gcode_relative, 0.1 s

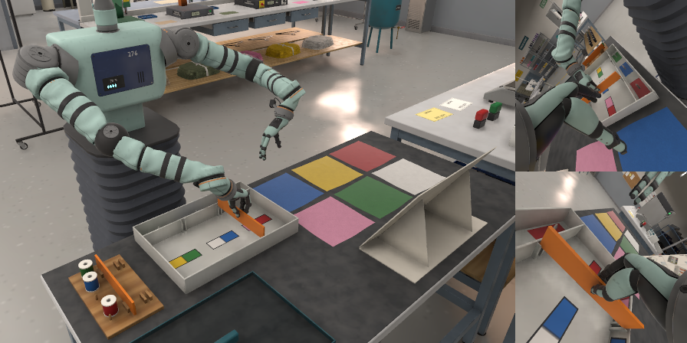R 464 134 73, 1 4 -100, -3 100 4, 0, tips 13 34 104, 17 46 105, 4 46 105. L 381 338 190, 0 0 -100, -22 98 0, 81, tips 13 10 103, 18 -89 104, 3 -89 105. Base. Camera 1342 -539 856, -66 56 -50, 65 76 0

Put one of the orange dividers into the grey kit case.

T1 G91 G1 X0.0 Y-0.2 Z-1.5
